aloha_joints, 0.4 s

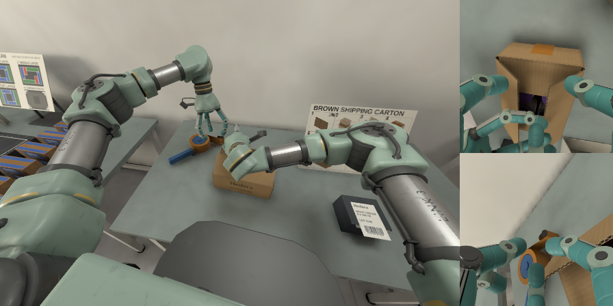R joints 90 4 -105 110 50 -103 -44, 567 115 201, 88 26 -41, -39 -11 -91, 24, tips 0 -20 147, 17 10 146, -17 10 147. L joints 96 34 -87 72 150 -122 -62, 555 205 219, -19 -19 -96, 79 55 -26, 64, tips 0 40 147, 35 -20 147, -34 -20 147. Torso joints 316. Base. Head 14 45. Camera 106 21 592, 68 17 -71, 25 -97 0
[1.673, 0.591, -1.523, 1.254, 2.618, -2.131, -1.091, 0.45, 0.000, 0.040, 0.147, 0.035, -0.020, 0.147, -0.034, -0.020, 0.147, 1.563, 0.067, -1.833, 1.928, 0.867, -1.800, -0.773, 0.17, 0.000, -0.020, 0.147, 0.017, 0.010, 0.146, -0.017, 0.010, 0.147, 0.316, 0.000, 0.000, 0.000, 0.249, 0.789]

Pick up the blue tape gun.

[1.745, 0.634, -1.682, 1.251, 2.599, -2.036, -0.650, 0.45, 0.000, 0.040, 0.147, 0.035, -0.020, 0.147, -0.035, -0.020, 0.147, 1.544, 0.060, -1.864, 1.870, 0.752, -1.701, -0.823, 0.17, 0.000, -0.020, 0.147, 0.018, 0.010, 0.146, -0.018, 0.010, 0.147, 0.316, 0.000, 0.000, 0.000, 0.249, 0.789]
